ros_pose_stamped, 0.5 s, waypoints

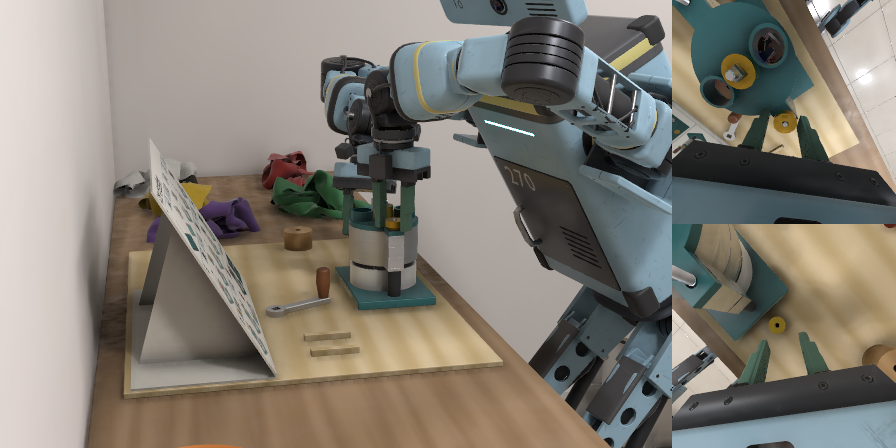R 396 -138 74, 21 27 -94, 78 -63 -1, 41. L 429 94 149, 0 1 -100, -52 85 1, 39. Base. Camera 1023 1486 536, -33 -91 -25, -94 34 -1
right_pose: {position: {x: 0.3963, y: -0.1382, z: 0.0745}, orientation: {x: -0.888, y: -0.425, z: -0.156, w: 0.078}}
right_gripper: {position: 0.0414}
left_pose: {position: {x: 0.4290, y: 0.0944, z: 0.1489}, orientation: {x: 0.272, y: -0.962, z: -0.004, w: 0.001}}
left_gripper: {position: 0.0389}
base: {forward: 0.0000, left: 0.0000, turn_left: 0.000}

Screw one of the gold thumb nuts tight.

right_pose: {position: {x: 0.3963, y: -0.1382, z: 0.0742}, orientation: {x: -0.889, y: -0.425, z: -0.156, w: 0.078}}
left_pose: {position: {x: 0.4284, y: 0.0950, z: 0.1491}, orientation: {x: 0.590, y: -0.807, z: -0.005, w: -0.002}}
left_gripper: {position: 0.0159}
base: {forward: 0.0001, left: 0.0002, turn_left: 0.001}
